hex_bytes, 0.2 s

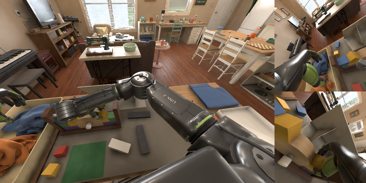R -214 477 296, 34 94 4, -14 0 99, 40, tips 15 13 124, 24 68 126, 6 68 126, -10 43 56, -22 42 51. L -463 301 192, -9 100 0, 36 3 -93, 61, tips 15 -9 124, 24 -85 125, 6 -85 125, -10 -40 66, -21 -39 60. Base. Head -20 45. Camera 1385, 0 71 71, 100 0 0

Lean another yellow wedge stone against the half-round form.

8097FA80B800800800BD18008008008008008008008008008008008008008008008008008008008008005C8800800800800800800800800800800800800800800800800800800800800
